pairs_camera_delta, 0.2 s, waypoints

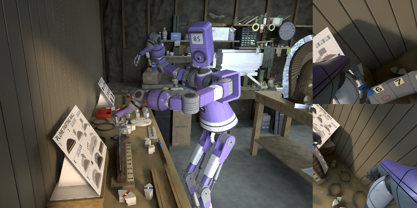R -99 -295 1711, -1 96 28, -90 11 -41, 96, tips 15 -12 123, 21 106 124, 4 106 125, -13 107 122. L -216 134 1339, -13 95 28, 96 5 26, 0, tips 17 -37 105, 19 -57 109, 6 -45 62, -10 -43 56. Base. Camera 737, 1 -96 -28

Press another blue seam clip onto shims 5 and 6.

R: position x=+0 y=+0 z=+0 thumb thumb_x=+0 thumb_y=+0 thumb_z=+0 | L: position x=+12 y=-20 z=+2 rotation rx=+0.0 ry=+0.0 rz=+0.0 grip=+5 thumb thumb_x=+0 thumb_y=+5 thumb_z=+1 index index_x=+0 index_y=-6 index_z=-1 middle middle_x=+0 middle_y=+0 middle_z=+1 ring ring_x=+0 ring_y=+0 ring_z=+1
